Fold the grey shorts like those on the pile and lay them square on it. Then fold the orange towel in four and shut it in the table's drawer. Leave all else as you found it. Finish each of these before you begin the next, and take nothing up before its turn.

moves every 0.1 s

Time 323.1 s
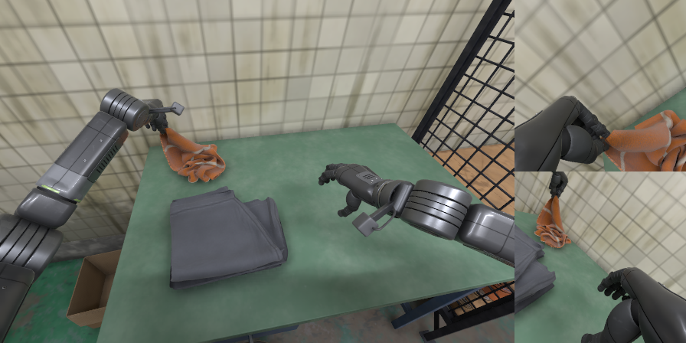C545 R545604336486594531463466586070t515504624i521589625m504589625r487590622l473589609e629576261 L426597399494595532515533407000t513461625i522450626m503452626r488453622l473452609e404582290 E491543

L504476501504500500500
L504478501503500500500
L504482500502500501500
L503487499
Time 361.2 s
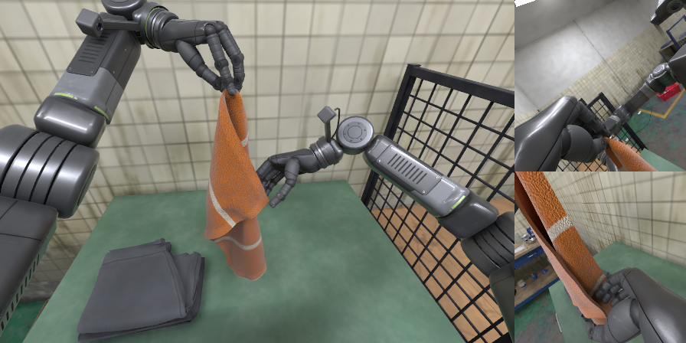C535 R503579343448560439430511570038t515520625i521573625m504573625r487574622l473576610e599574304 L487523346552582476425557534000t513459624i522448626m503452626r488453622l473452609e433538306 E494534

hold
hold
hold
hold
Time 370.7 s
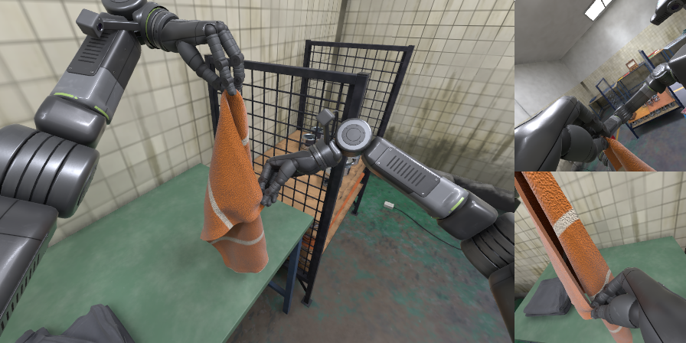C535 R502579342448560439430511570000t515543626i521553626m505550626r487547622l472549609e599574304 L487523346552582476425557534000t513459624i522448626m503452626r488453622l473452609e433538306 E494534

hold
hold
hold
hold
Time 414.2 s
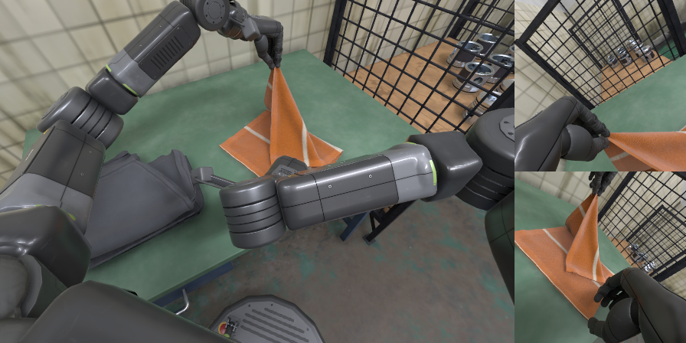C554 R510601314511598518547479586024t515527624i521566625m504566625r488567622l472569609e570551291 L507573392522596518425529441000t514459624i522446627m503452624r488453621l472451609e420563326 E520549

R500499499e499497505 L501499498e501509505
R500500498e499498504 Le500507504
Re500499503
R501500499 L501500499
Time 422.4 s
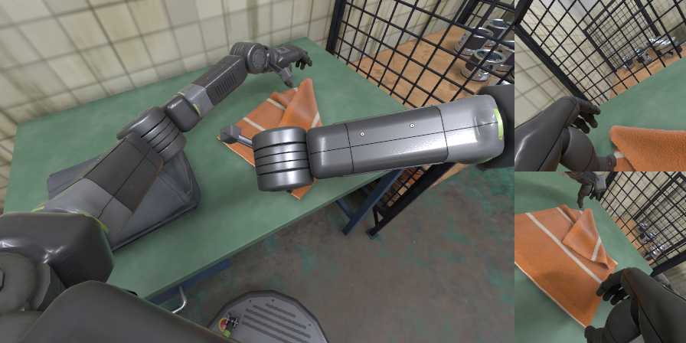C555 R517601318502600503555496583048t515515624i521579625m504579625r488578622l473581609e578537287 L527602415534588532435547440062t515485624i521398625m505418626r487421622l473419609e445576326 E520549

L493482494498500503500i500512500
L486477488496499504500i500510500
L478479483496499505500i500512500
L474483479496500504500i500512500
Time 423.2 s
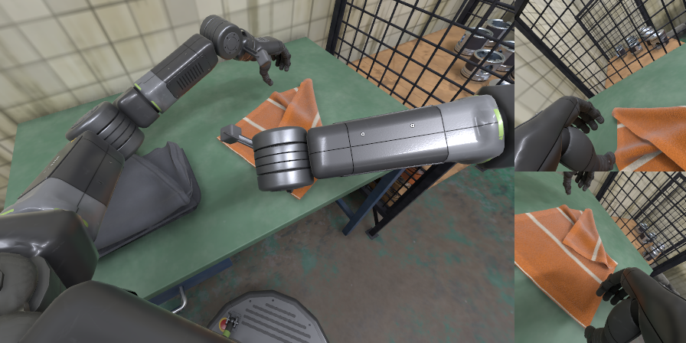C555 R517601318502600503555496583048t515515624i521579625m504579625r488578622l473581609e578537287 L509593403524595522431532435046t515482624i521419626m504423625r487421622l473419609e426572324 E520549

L474502474494499506500t500503500m500499500
L474503474494499506500e473495492
L475503474495500505500e473494491
L476504473495500505500
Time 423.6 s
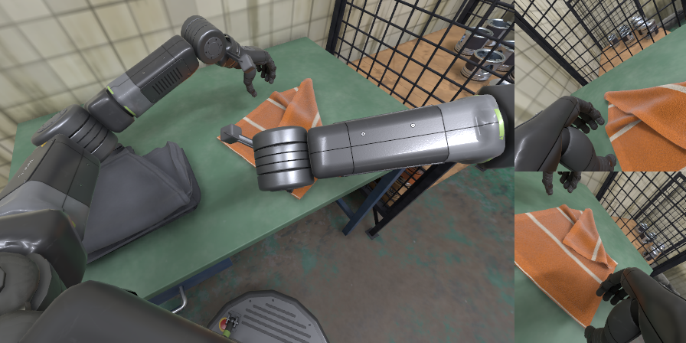C555 R517601318502600503555496583048t515515624i521579625m504579625r488578622l473581609e578537287 L497594391515598515430521432048t515485624i521422626m504422625r487421622l473419609e415571321 E520549

L476504473496500504500
L476505473496500504500
L476505473496500504500
L476506472496500504500
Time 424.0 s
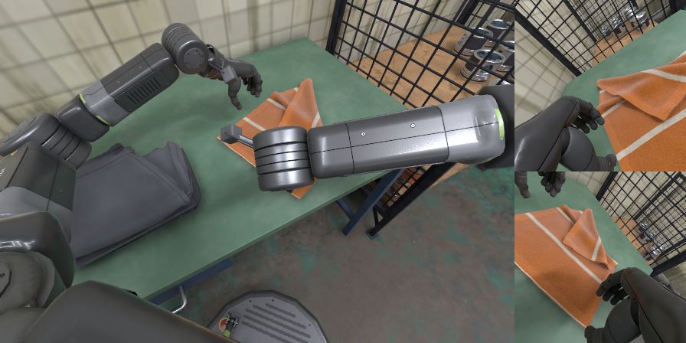C555 R517601319502600503555496583048t515515624i521579625m504579625r488578622l473581609e579537287 L488597381510599510429514431048t515485624i521422626m504422625r487421622l473419609e404570316 E520549

L476507472496500504500
L476506473496500504500
L477507473496500504500
L477507473497500503500
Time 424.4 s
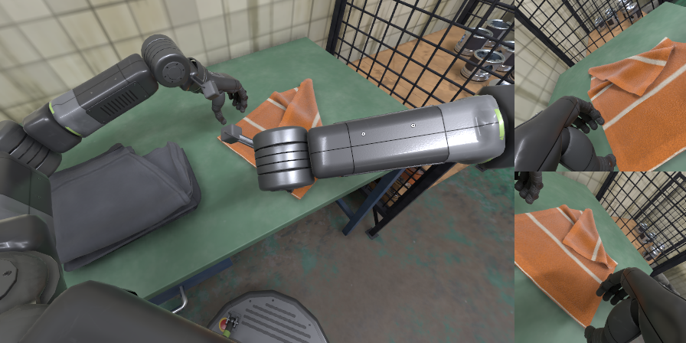C555 R517601319502600503555496583048t515515624i521579625m504579625r488578622l473581609e579537287 L478600370505600505428507430048t515485624i521422626m504422625r487421622l473419609e394568309 E520549

L480507476497500503500
L484504482
L491502488498500501500
L496500494499500501500
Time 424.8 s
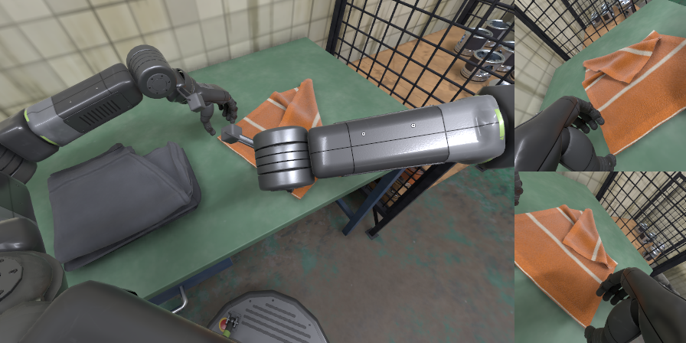C555 R517601319502600503555496583048t515515624i521579625m504579625r488578622l473581609e579537287 L471603362502600502428503430048t515485624i521422626m504422625r487421622l473419609e388566303 E520549

hold
hold
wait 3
R500501499 L501501499
R500504499499500501500 L501504499
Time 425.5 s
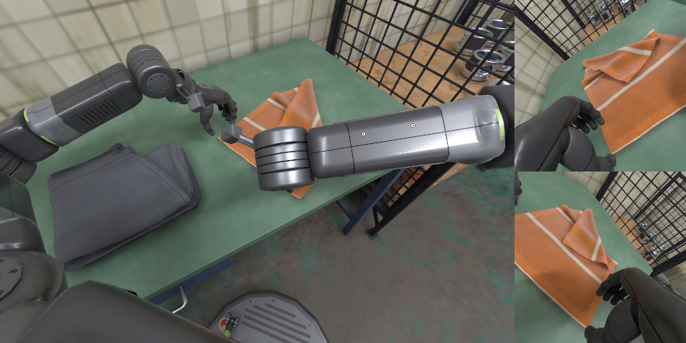C555 R517602319502600503555496583048t515515624i521579625m504579625r488578622l473581609e579537287 L471603362502600502428502430048t515485624i521422626m504422625r487421622l473419609e388566303 E520549

R500508499499501501500 L501507499
R500511499 L501509499
R500513499500501500500 L501510499
R500513499499502500500 L501511499
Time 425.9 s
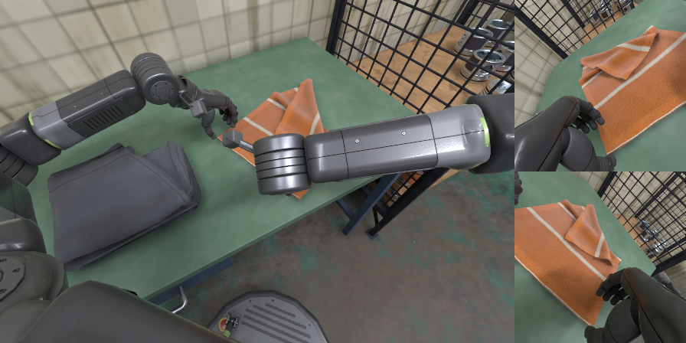C555 R517605319501600502556498583048t515515624i521579625m504579625r488578622l473581609e578540288 L471606362502600501428502430048t515485624i521422626m504422625r487421622l473419609e388567303 E520549

R500512500 L501511499
R500512500 L501510499
R500509499500501500500 L501507499
R500506499 L501505499
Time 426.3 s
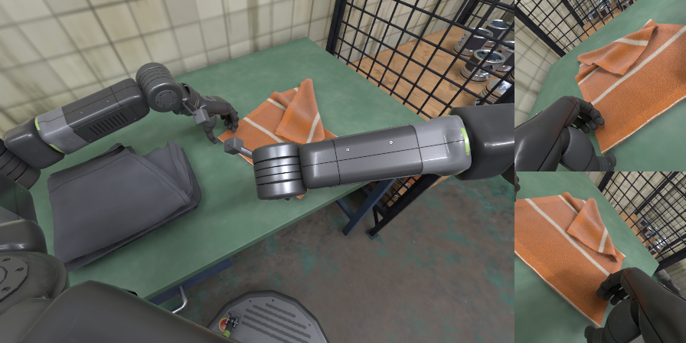C555 R516611319501600501558498582048t515515624i521579625m504579625r488578622l473581609e577543288 L471611362502600501428502430048t515485624i521422626m504422625r487421622l473419609e388569302 E520549

hold
hold
hold
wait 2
R501500499 L500499499
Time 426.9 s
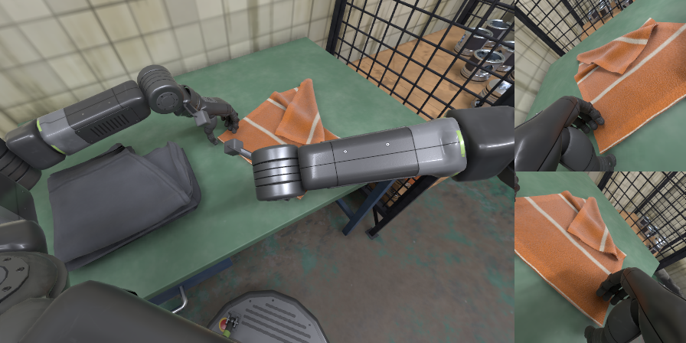C555 R516612319501600501558498581048t515515624i521579625m504579625r488578622l473581609e577544289 L471612363502600501428502430048t515485624i521422626m504422625r487421622l473419609e388569302 E520549

R501501499 L500501499
R501502499 L500502499
R500502499 L501502498
R500502499 L501502498
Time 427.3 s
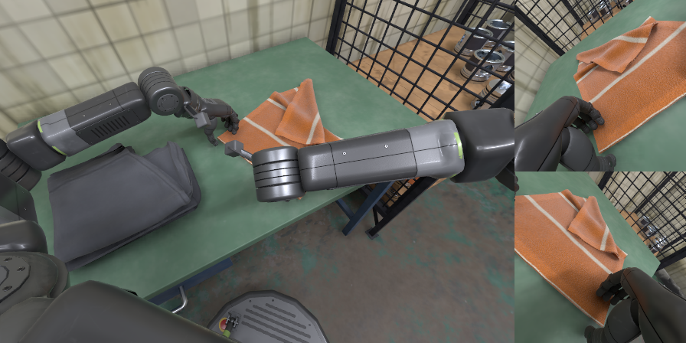C555 R516613319501600501558498581048t515515624i521579625m504579625r488578622l473581609e577545289 L471613363502600502428502430048t515485624i521422626m504422625r487421622l473419609e388569302 E520549

R500502498 L501502499
R501502498 L500502499
R501502499 L500502499
hold
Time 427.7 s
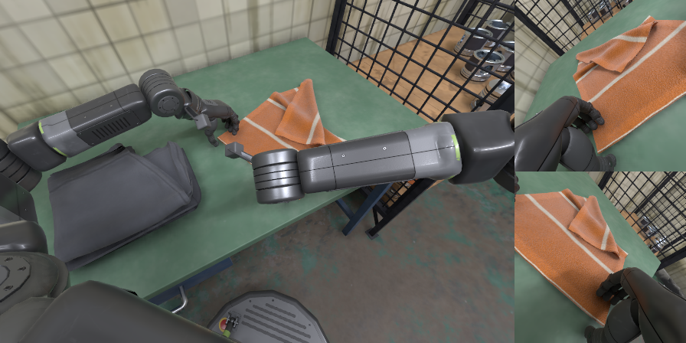C555 R516614319501600501558498581048t515515624i521578625m504578625r488578622l473581609e577545289 L471614363502600502428503430048t515485624i521422626m504422625r487421622l473419609e388569302 E520549

Lm500499501
hold
Ri501500500 Li501500500
hold
Rt500503500i500497500m500498500r500497500l500497500 Lt500497500i500503500m500502500r500503500l500502500
Rt500505500i500495500m500495500r500495500l500495500 Lt500495500i500505500m500505500r500505500l500504500
Rr500495500l500495500 Li500505500r500505500l500504500
Rt500505500i500495500m500496500r500495500l500495500 Lt500496500i500506500m500505500r500505500l500504500
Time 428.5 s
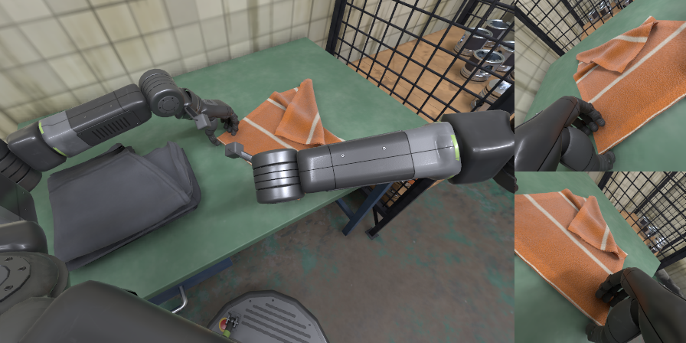C555 R516614319502600502558498581040t515519624i521574625m504574625r488574622l473576609e577545289 L471614363502600502428503430040t515481624i521425626m504426625r487426622l473423609e388569302 E520549

Rt500504500i500495500m500496501r500494500l500495500 Lt500496500i500505500m500505500r500505500l500504500
Rt500504500i500495500m500496501r500494500l500495500 Li500506500m500505500r500505500l500504500
Rt500504500i500495500m500496500r500494500l500495500 Lt500497500i500506500m500505500r500505500l500504500
R500501498499500501500t500504500i500495500m500495500r500494500l500495500 L500502498t500496500i500506500m500504500r500505500l500505500
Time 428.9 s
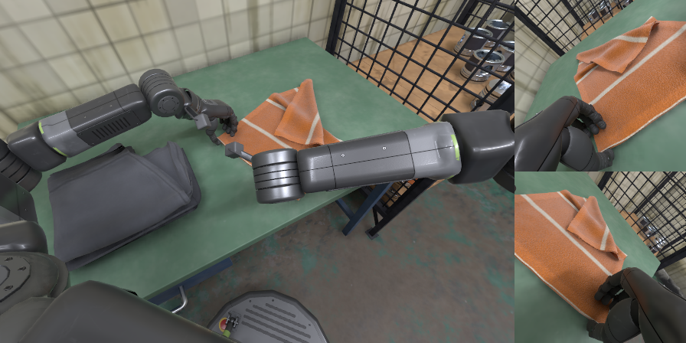C555 R516614319502600502558498581031t515524624i521570626m504570625r488567622l472570609e577545289 L471614363502600502428503430030t515477624i521431626m504432625r487432622l473428609e388569302 E520549

Rt500504500i500494500m500495500r500494500l500495500 Li500506500m500504500r500505500l500505500
Rt500504500i500494500r500494500l500495500 Lt500496500i500506499m500504500r500505500l500505500
Rt500505500i500494500m500496500r500494500l500495500 Lt500496500i500507499m500504500r500505500l500505500
R500502498t500505500i500494500m500496500r500494500l500495500 Lt500496500i500506500m500504501r500505500l500505500
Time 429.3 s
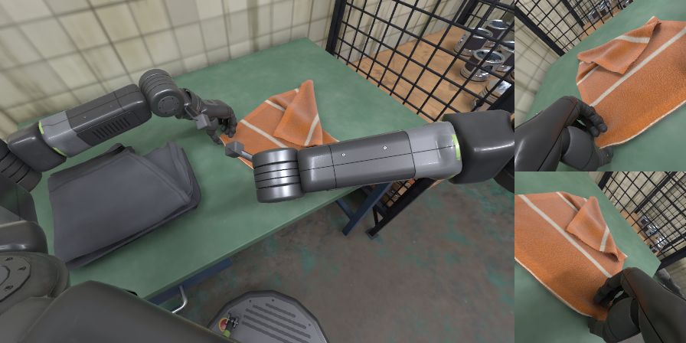C555 R516614319501600501558498581021t515528625i521564626m504565625r488559622l472563609e577545289 L471614363502600502428503430021t515473624i521438625m504437625r487438622l472434609e388569302 E520549

Rt500505500i500493500m500496501r500494500l500495500 Lt500495500m500504500r500505500l500505500
Rt500505500i500493500m500496501r500494500l500495500 Lt500495500i500505500m500504500r500505500l500505500
R500501498t500505500i500493499m500496500r500494500l500495500 Lt500495500i500506500m500505500r500505500l500505500
Rt500505500i500492499m500495500r500494499l500495500 Lt499495500i500506500r500505500l500505500
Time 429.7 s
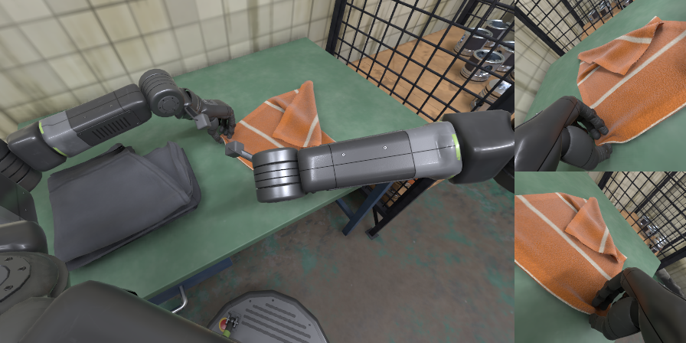C555 R516614319501600501558498581010t515534625i521557626m504560625r488552622l472557609e577545289 L471614363502600502428503430011t516468625i521442626m504442625r487444622l472440609e388569302 E520549

Rt500506500i500492499m500495500r500494499l500495500 Lt499495500i500506500m500504501r500505500l500506500
Rt500506499m500496500l501495500 L500503498t500494500i500507499m500505500r500506500l500506500
R500502498t500507499i500493499m500495500l501495500 Lt500493499i500504499m500505500r500506500l500506500
Rt499508499i500497499m500495500l501495500 L500503498t500491499i500502499m500506499r500505500l500506500
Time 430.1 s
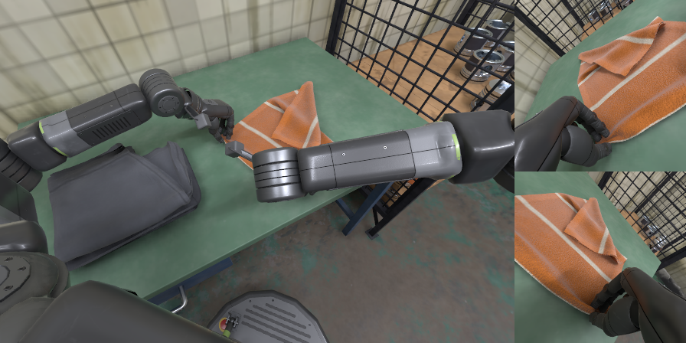C555 R516614320501600501558498581003t515536625i522553626m504555626r488547621l473551609e577545289 L471614363502600502428503430006t515467626i521446626m504445626r487451622l472447610e388570302 E520549

Rt499503499m500495500l500497500 L499502498t500496499m500506499
R500502498t500511497i499493498m500497499 Lt500494498i500503499m500502499
Rt502527489i498485494m500493496 Lt502480493i499511496m500505497
R500501498t504540481i497479490m500490495 Lt504466485i498518492m501508495
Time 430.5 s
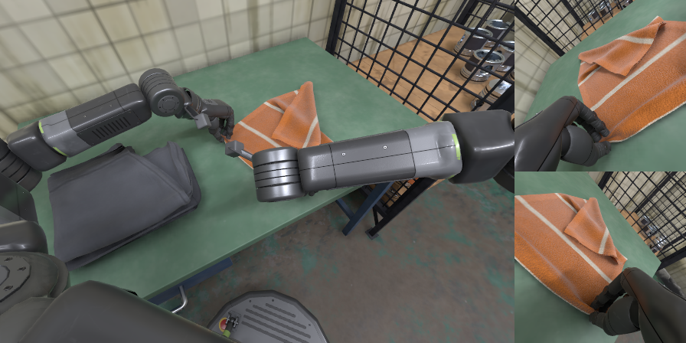C555 R516614320501600501558499581001t515536625i521552626m504553625r488547621l472549609e577545289 L471614363502600502428503430002t515464625i522447626m504447626r487453622l472451609e388569302 E520549

Rt505543477i497475488m501489494 Lt505458478i497523489m501512494
R501502498
Rt505542477
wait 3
R500501498
hold
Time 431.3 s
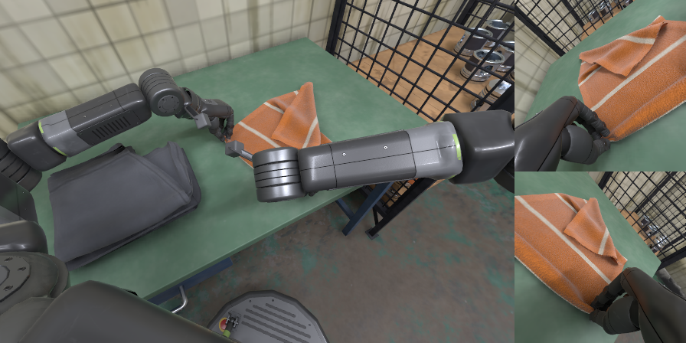C555 R516614319501600501558499581000t516538625i522552626m505552625r488547621l472549609e577545289 L471613363502600502428503430000t516462624i522447626m505446626r487453622l472451609e388569302 E520549

L500502498
R501502499
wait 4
R501500498 L500500498
R501495498e502509498 L500495498e501499498
R501488498e504511495 L500488498e502494497
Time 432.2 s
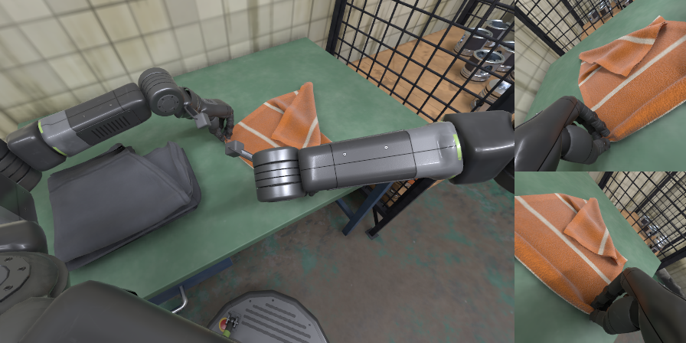C555 R516614319501600501558499581000t516538625i522552626m505552624r488547621l472549609e578547289 L471613363502600502428502430000t516461624i522447626m505446626r487453622l472451609e388570302 E520549

R501480499501500500500e503507492 L501480499e503489496
R501474498e502500491 L501473499e503484496
R500472498e501497491 L500471498e503483496
R500473499e500495492 L500473498e503482497
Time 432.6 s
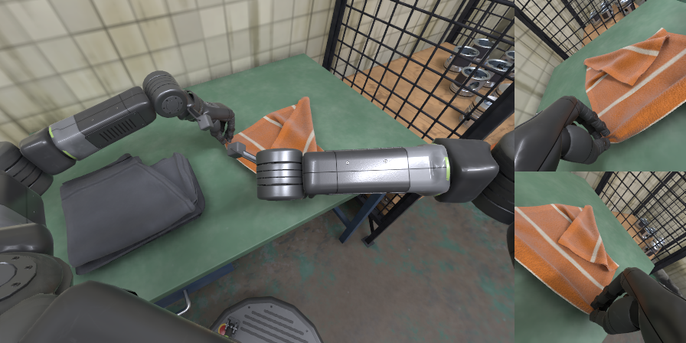C553 R518613323501600502558498581000t516538625i522552626m505551624r488547621l472549609e581557289 L473613367502600502428502430000t516461624i522447626m505445626r487453622l472451609e391573305 E520549

R500478499e499493493 L500478500e503483497
R501480499e499491493 L501480500e503483497
R501479499e499490493 L501478499e502482497
R501477499e498490493 L501476499e502481497
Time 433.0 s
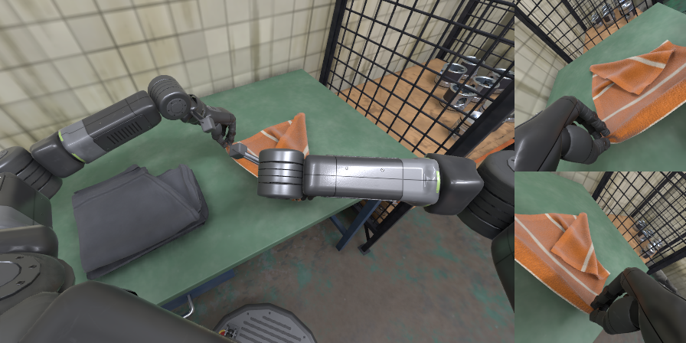C551 R519614327501600501558498581000t516538625i522552626m505551624r488547621l472549609e582563289 L474614371502600501428502430000t516461624i522447626m505445627r487453622l472451609e393576308 E520549

R501478499e498490493 L501477498e502481497
R501478499e498490494 L501478499e502481497
R501478499e497490494 L500478499e502481497
R500477499e497491494 L500478499e502481497
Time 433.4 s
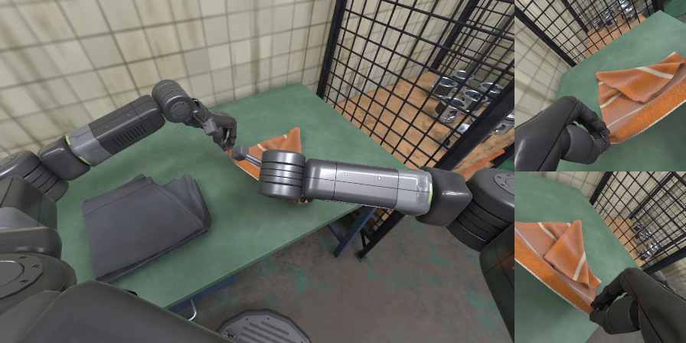C550 R521615330501600501558498581000t516538625i522552626m505551624r488547621l472549609e582569289 L475615373502600501428502430000t516461624i522447626m505445627r487453622l472451609e395578310 E520549

R500476499e496492494 L500476499e502480498
R500477498e496493494 L501476499e502481498
R500478498e496495494 L501477499e502482498
R501480499500500500500e495498493 L501479499e502483498
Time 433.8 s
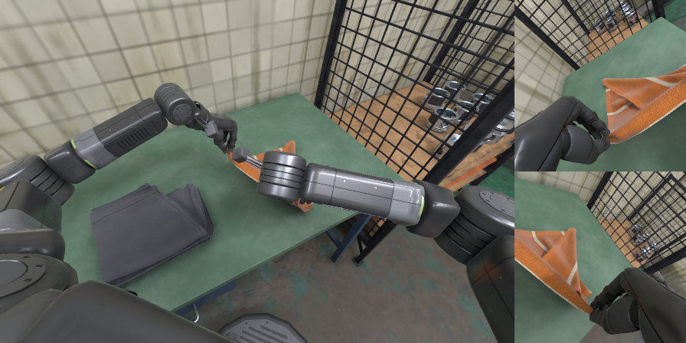C549 R521616331501600501558498581000t516538625i522552626m505551624r488547621l472549609e582576288 L476616375502600501428502430000t516461624i522447626m505445627r487453622l472451609e397580310 E520549

R501483499e495501492 L501483498e502484498
R501489499e494507492 L501489498e502491498
Re494511494 Le502498498
hold
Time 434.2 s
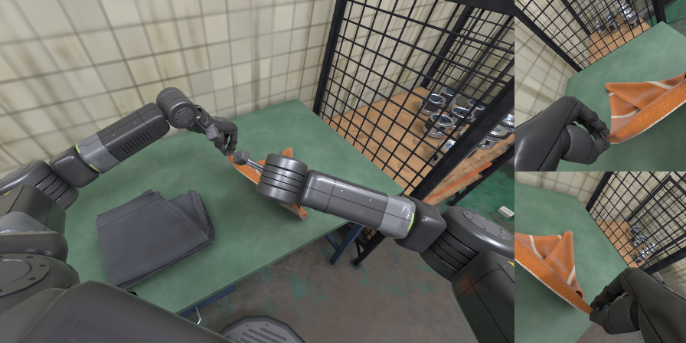C549 R521618332501600501558499581000t516538625i522552626m505551624r488547621l472549609e580585286 L476618375502600501428502430000t516461624i522447626m505445627r487453622l472451609e398583310 E520549

hold
R500498498
hold
hold
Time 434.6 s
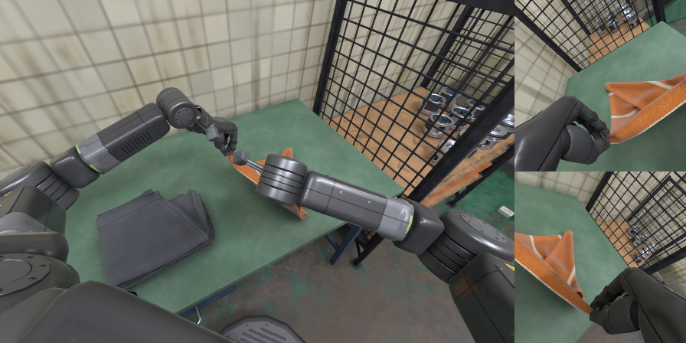C549 R521618332501600501558499581000t516538625i522552626m505551624r488547621l472549609e580585285 L476618375502600501428502430000t516461624i522447626m505445627r487453622l472451609e398583310 E520549

hold
R501493499 L500493499
R501487499501499499500e500490505 L500487499501500499500
R501479499502499499500e503477509 L501478499502500498500
R501473498503499498500e504466512 L501472498502501498500
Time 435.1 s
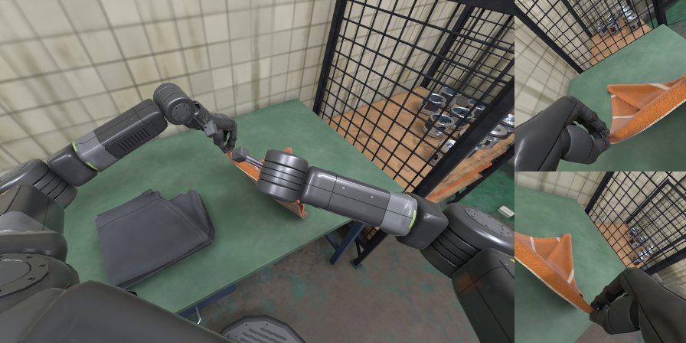C549 R521614332502600502558497582000t516538625i522552626m505551624r488547621l472549609e580581287 L476614375503600503428504430000t516460624i522447626m505445627r487453622l472451609e397582310 E520549

R501469498503499498500e504461512 L501468498503501498500
R501469498503499498500e503462510 L501469498503501497500
R501468499503499498500e502464508 L501469499
R501469499503499498500e502467506 L500469499502501497500
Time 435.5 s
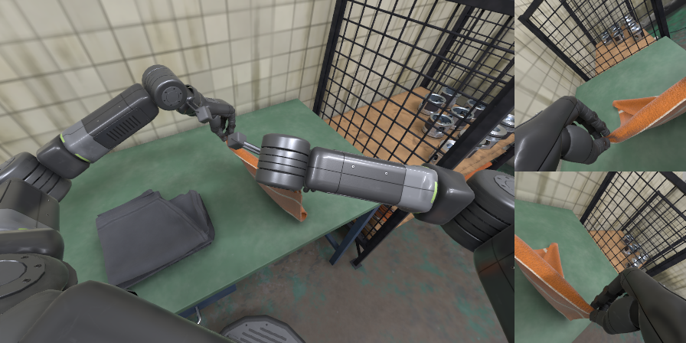C549 R522602332505600507556492582000t516538625i522552626m505551624r488547621l472549609e582566291 L476602375506600506428509432000t516460624i522447626m505445627r487453622l472451609e396578311 E520549

R501469499503499498500e500467505 L501468499502501497500
R500469498503499498500e499467504 L500469498503501497500
R500469498503499498500e500468502 L501469498503501498500
R501469498503498499500 L501469498502501498500
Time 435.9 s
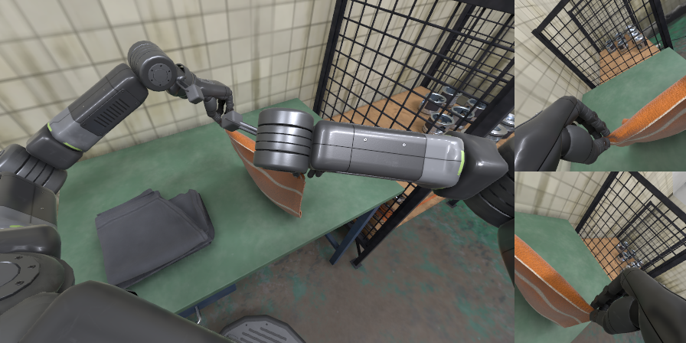C549 R522589332508599511555487582000t516538625i522552626m505551624r488547621l472549609e582553293 L476590375510599509427514433000t516460624i522447626m505445627r487453622l472451609e396575312 E520549

R501468499503498499500e500468499 L501467500503500497500
R502472499503499498500e498464498 L502472499502500497500
R501468499503499498500e498455495 L501468498502501497500
R501467498503499498500e499453492 L500466498503501497500
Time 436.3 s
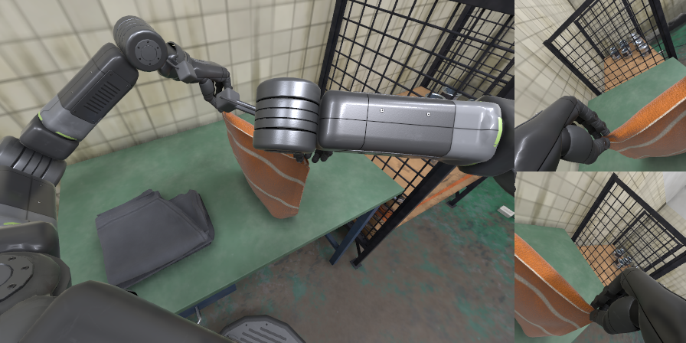C549 R522577332510598516553482583000t516538625i522553626m505551624r488547621l472549609e582538292 L477577376514598512427519434000t516460624i522446626m505445627r487453622l472451609e397572314 E520549

R501468498503499498500e498458491 L500468498503501498500
R501470498503499498500e497463490 L501469498503501498500
R501469499504499498500e497464488 L502468499502501497500
R502469499504499498500e497464486 L501469499502501497500
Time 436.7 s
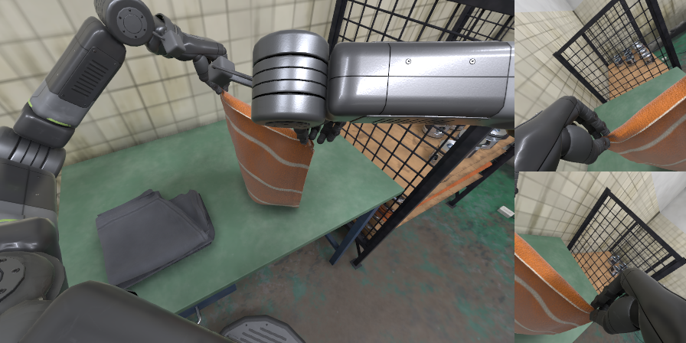C549 R522565332512597520551476583000t516538625i522553626m505551624r488547621l472549609e581522287 L477564376518597516427524436000t516460624i522446626m505445627r487453622l472451609e399568317 E520549

R502469498503499498500e496466485 L501470499503500498500
R501469498503499498500e496467484 L501469498503500498500
R501469498503499498500e495468483 L501469498503501497500
R501469498503499498500e495469482 L501468498502501497500
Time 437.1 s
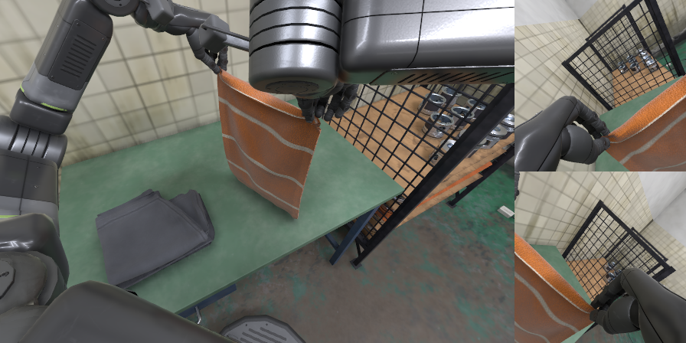C549 R522552333515596525549471582000t516539625i522553626m505551624r488547621l472549609e580508281 L477552376522596519428529437000t516460624i522446626m505445627r487453622l472451609e401564319 E520549

R501470498503498498500e495472482 L501469499502501497500
R501470499503498498500e496478485 L501470499503501498500
R502476499503499499500e497487490 L501476498503501498500
R501484498 L501484498
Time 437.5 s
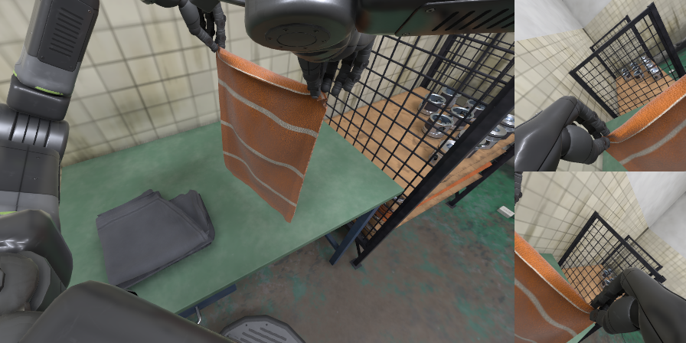C549 R523542333516594529547467582000t516539625i522553626m505551624r488547621l472549609e579500275 L477541376525594522428533439000t516460624i522446626m505445627r487453622l472451609e404560322 E520549

R501491498501500500500 L501491499
hold
hold
hold
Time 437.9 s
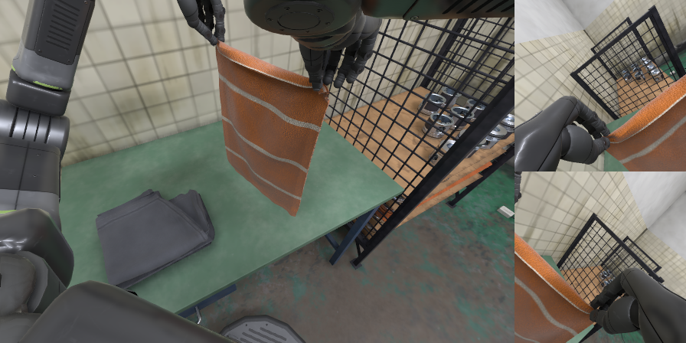C549 R523539333517594529547466582000t516539625i522553626m505551624r488547621l472549609e579499274 L477539376526594522428534439000t516460624i522446626m505445627r487453622l472451609e404559323 E520549

hold
hold
hold
hold
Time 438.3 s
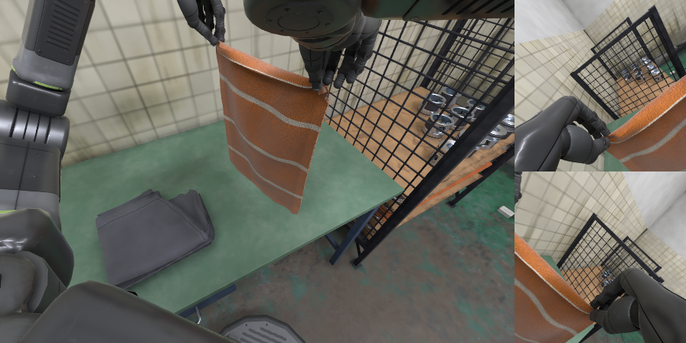C549 R523539333517594529547466582000t516539625i522553626m505551624r488547621l472549609e579499274 L477539376526594522428534439000t516460624i522446626m505445627r487453622l472451609e404559323 E520549

hold
hold
hold
hold
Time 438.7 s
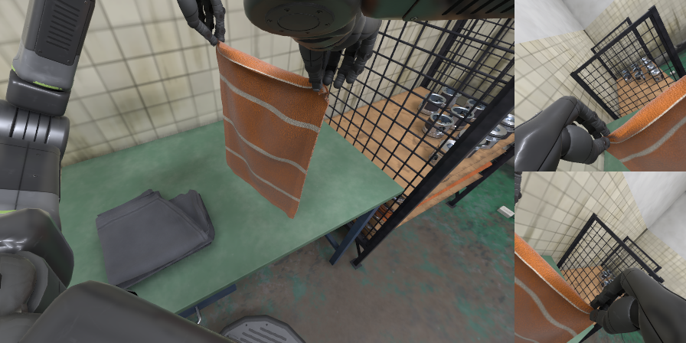C549 R523540333517594529547466582000t516539625i522553626m505551624r488547621l472549609e579499274 L477539376526594522428534439000t516460624i522446626m505445627r487453622l472451609e404559323 E520549

hold
hold
hold
hold
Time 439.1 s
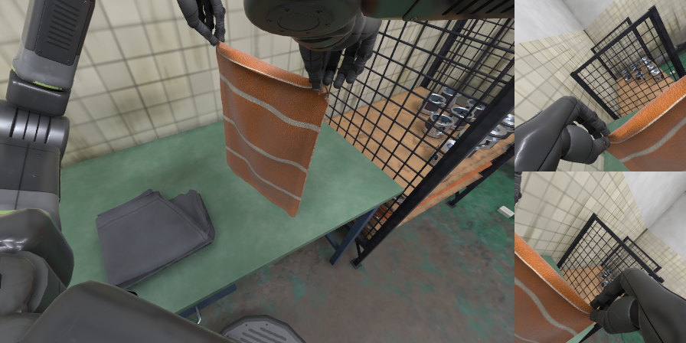C549 R523540333516594529547466582000t516539625i522553626m505551624r488547621l472549609e579499274 L477539376526594522428534439000t516460624i522446626m505445627r487453622l472451609e404559323 E520549

hold
hold
hold
hold
